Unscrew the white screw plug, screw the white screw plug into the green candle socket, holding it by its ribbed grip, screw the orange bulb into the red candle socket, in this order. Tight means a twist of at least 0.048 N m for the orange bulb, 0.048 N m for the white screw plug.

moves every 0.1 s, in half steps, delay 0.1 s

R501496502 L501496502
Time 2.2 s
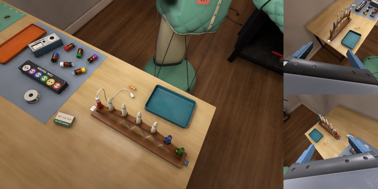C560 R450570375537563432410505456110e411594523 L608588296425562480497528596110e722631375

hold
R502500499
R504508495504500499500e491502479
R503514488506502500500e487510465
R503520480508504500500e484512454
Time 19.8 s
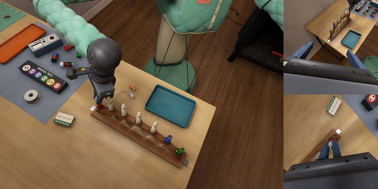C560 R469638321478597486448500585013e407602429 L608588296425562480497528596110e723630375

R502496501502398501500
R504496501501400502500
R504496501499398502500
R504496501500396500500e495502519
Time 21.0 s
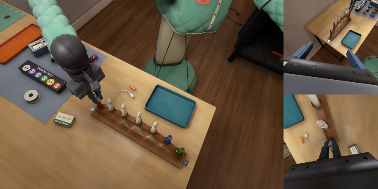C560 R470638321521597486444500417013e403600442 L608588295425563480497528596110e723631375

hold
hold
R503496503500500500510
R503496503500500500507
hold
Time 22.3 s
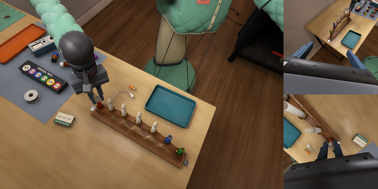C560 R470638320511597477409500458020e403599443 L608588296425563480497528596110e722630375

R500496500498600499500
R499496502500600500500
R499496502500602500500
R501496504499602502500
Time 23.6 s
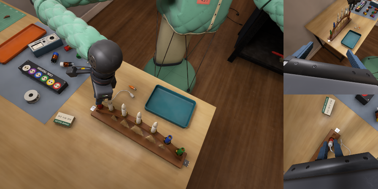C560 R469637321476597492469500595020e408605425 L608588296425563480497528596110e723630375

hold
hold
hold
R501496502499486502500
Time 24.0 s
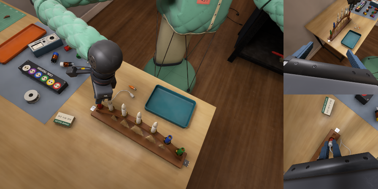C560 R469637321476597492470500595013e408605425 L608588296425563480497528596110e722630375

R502496501499462502497
R502496501500436500506
R502496501500416500500
R502496501500404500500
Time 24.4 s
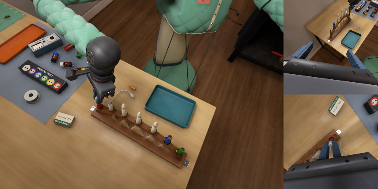C560 R469637321479597485441500581013e407604428 L608588296425562480497528596110e722630375

R502498501500398500500
R502498501499400502500
R504498499499398502500
R504498499499400502500
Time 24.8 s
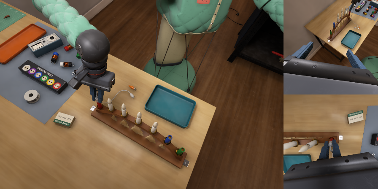C560 R470637320495597475402500521013e404601438 L608588296425562480497528596110e722630375

R504498499500398500500
R504498501500400500500
R504498501498400501500
R506498502498408501500
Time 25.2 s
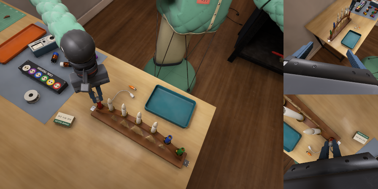C560 R470637320513597478413501451013e403599443 L608588296425563480497528596110e722631375

R506498502500420500500
R506498502500446500500
L503496503
R504498501
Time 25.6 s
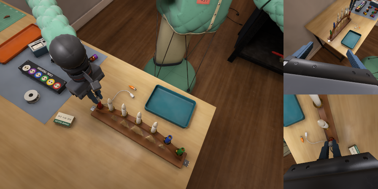C560 R470637321522597487446500416013e403600441 L608588295425563480497528596110e722631375

hold
hold
R501496502
hold
hold
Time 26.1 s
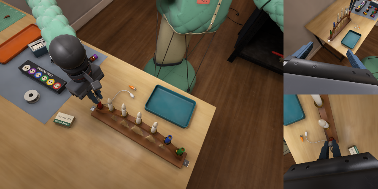C560 R470637321522597487447500415013e403600441 L608588295425563480497528596110e723631375

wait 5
R501496502500500500510
R501496502500500500507
hold
hold
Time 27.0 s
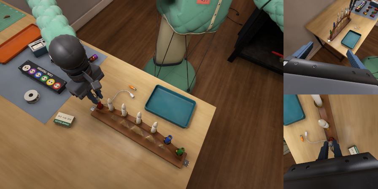C560 R470637321522597487447501415023e403600441 L608588295425563480497528596110e723630375

R501496502500506500500
R502498501498526499500
R502498501498550501500
R502496501499576502500
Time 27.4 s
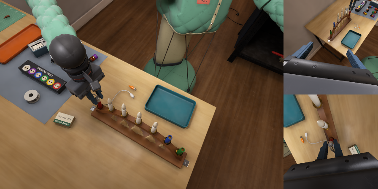C560 R470637320521597485440500420020e403599442 L608588295425563480497528596110e723630375

R502496501500592500500
R502496501500598500500 L501498502
R501496502500602500500
R499496502500602500500
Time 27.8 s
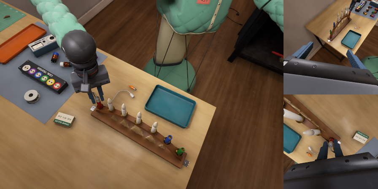C560 R470637320508597476405500469020e403599443 L608588296425562480497528596110e723630375

R499496502498600501500
R499496502499602502500
R501496502500602500500
R501496504500602500500
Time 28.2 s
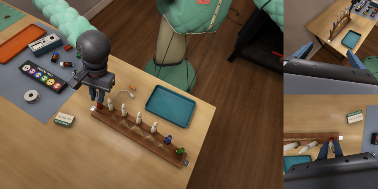C560 R469637320489597476408500540020e405602436 L608588296425563480497528596110e722631375

R501496504500596500500e519524441
R501496504499586502500
R499496502499564502500
R501498502500534500500
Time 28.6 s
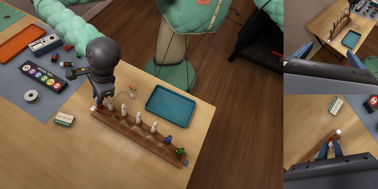C560 R469637320477597488455500589020e407606427 L608589295425563480497528596110e722631375

R501496502500512500500
L501496504
hold
hold
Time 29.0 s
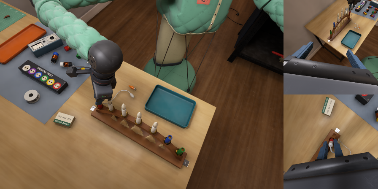C560 R469637320475597492469500595020e408607424 L608588296425563480497528596110e723630375

R501496502500500500490
hold
L501496502
hold
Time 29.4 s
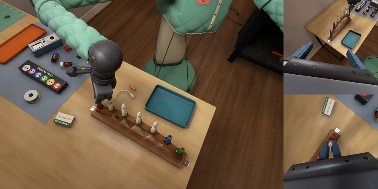C560 R469637321475597492469500595013e408607425 L608588296425563480497528596110e722631375

hold
R502496501500484500496
R502496501500460500500
R502496501500434500500
R502496501500414500500
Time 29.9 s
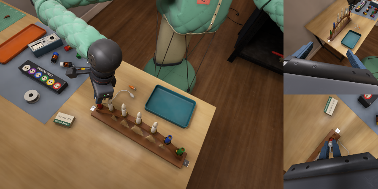C560 R469637321477597489457500590013e408606426 L608588296425562480497528596110e722630375

R502496501500402500500
R502496501500398500500
R502496501499400502500
R504496499499400502500
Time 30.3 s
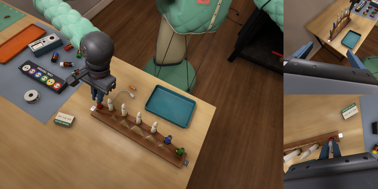C560 R469637320489597477411501545013e405602436 L608588296425562480497528596110e722631375

R504496499499400502500
R504496501499398502500
R504496501500398500500
R504496501499398502500
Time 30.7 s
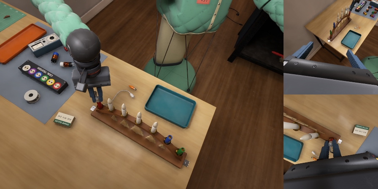C560 R470637320507597475403500474013e403599443 L608588296425563480497528596110e722631375

R504496501498406501500
R504496501498422499500
R504496501500450500500
R504496501498478499500
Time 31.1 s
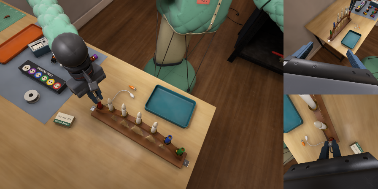C560 R470637320521597485439501421013e403599442 L608588295425563480497528596110e722631375

R504496501498494499500
hold
R501496502
hold
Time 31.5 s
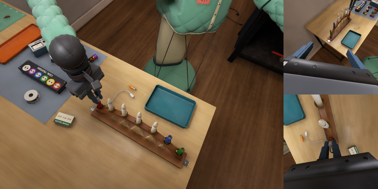C560 R470637321522597487447500415013e403600441 L608588296425563480497528596110e722631375

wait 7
R501496502500500500510
R501496502500500500507
hold
hold
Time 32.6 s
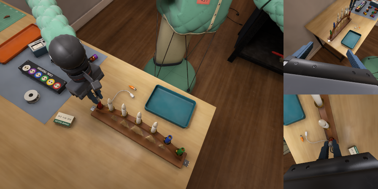C560 R470637321522597487447500415023e403599441 L608588296425563480497528596110e722630375

R501496502500508500500
R502496501499530502500
R502496501499554502500
R502496501498578499500
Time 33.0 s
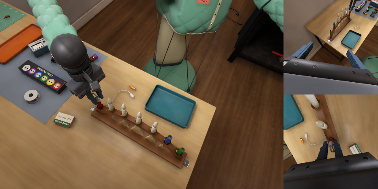C560 R470637320519597484435500424020e403599442 L608588296425563480497528596110e722630375

R501498502498592499500
R499498502500602500500
R500496500500602500500
R500496500500602500500
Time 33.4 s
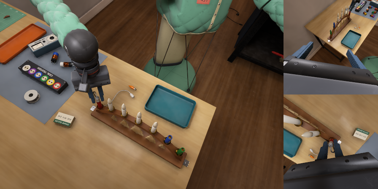C560 R470637320505597475402500480020e403598443 L608588296425562480497528596110e723630375

R501496502499602502500
R499496504499602502500
R501496504500602500500
R499496504500602500500
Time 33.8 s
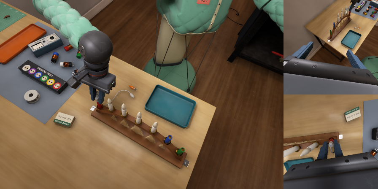C560 R469637320487597478414500551020e405602436 L608588295425563480497528596110e722630375

R501498502500596500500e522528436
R501498502499582502500
R501494504499560502500
R501496504502530501500
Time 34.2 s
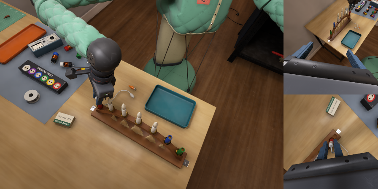C560 R469637320476597490461500592020e408607426 L608588295425563480497528596110e722630375

hold
R501496502500502500500
hold
hold
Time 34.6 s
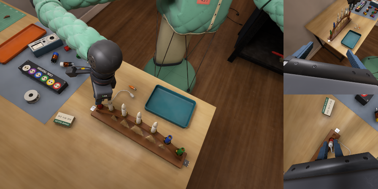C560 R469637321475597492470500595020e408608424 L608588296425563480497528596110e722630375

R501498502500500500490
hold
R501496502
hold
R502496501500492500500
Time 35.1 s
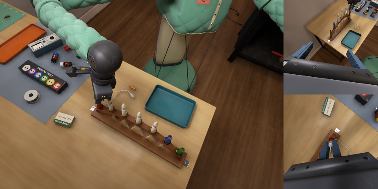C560 R469637321475597492470500595013e408608424 L608588296425563480497528596110e722630375

R502496501500470500500
R502496501500444500497
R502494501500422500497
R502494501500406500506
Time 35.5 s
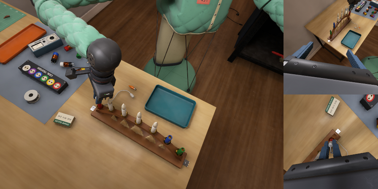C560 R469637320478597488451500587013e407607427 L608588296425562480497528596110e722630375

R504494501500400500500
R504494501499398502500
R504494501499400502500
R504494501500400500500
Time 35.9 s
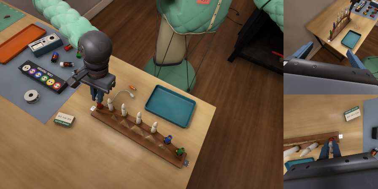C560 R469637320491597476406500535013e404602437 L608588296425563480497528596110e722631375

R504494501500400500500
R504492501499400502500
R504492501499398502500
R503492503498404499500
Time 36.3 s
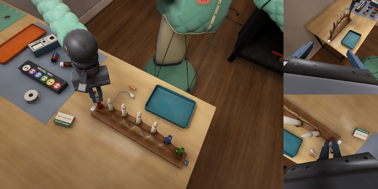C560 R470637320510597477407500463013e403598443 L608588296425563480497528596110e722631375

R503492503498418499500
R503494503498440499500
R504496501500466500500
hold
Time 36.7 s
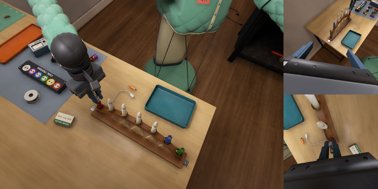C560 R470636320521597485443500418013e403599441 L608588296425562480497528596110e723631375

hold
R501490502
R501484502
R501476502
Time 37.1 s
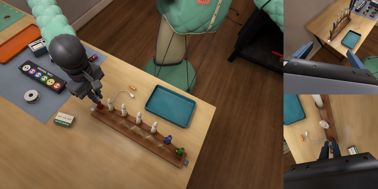C560 R470636320522597487448500415013e404600441 L608588296425563480497528596110e722631375

R503474505498500501500
R511470511492498506500
R526470520488494513500
R546474529483488518500
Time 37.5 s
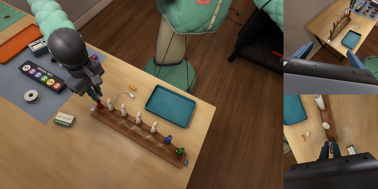C560 R471632321520597485448497415013e403599441 L608588295425563480497528596110e722630375

R563480534480484521500
R581484521478484525500
R592488499478482525500
R599492474482480526500e536554386
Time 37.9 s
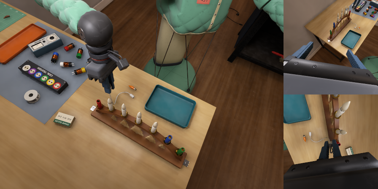C560 R484628326507596473459478412013e404600439 L608588296425562480497528596110e723631375

R599492459485478525500e551556369 L502498501
R601492449490478522500e562556361
R599492451495478517500 L503498505
R601490449501476513500
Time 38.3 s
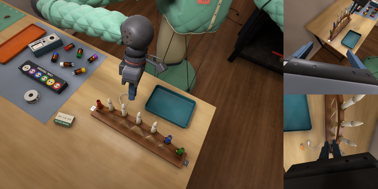C560 R503627317496593463478463410013e412610415 L608589295425563480497528596110e722631375

R601492449508474508500 L501496504
R603494450513474504500
R601492451519474499500
R594494452523474492500e584514409
